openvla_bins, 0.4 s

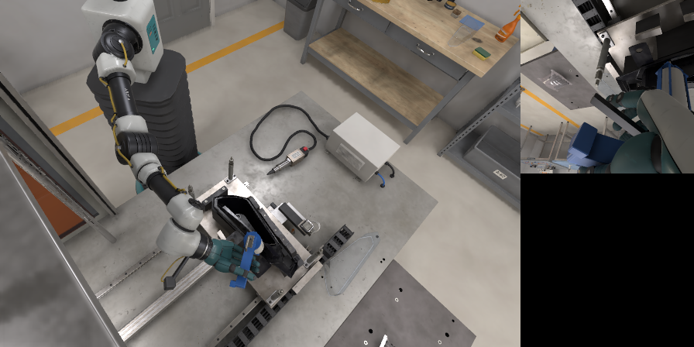R -22 262 737, 94 32 -13, 2 32 95, 68, tips 23 19 127, 31 114 121, 4 90 127, -11 75 124, -23 86 108. Base. Camera 1182, 11 -50 -86

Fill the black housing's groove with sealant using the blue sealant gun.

128 129 128 128 128 128 141 128 128 128 128 128 128 128 128 128 128 128 128 128 128 128 128 128 128
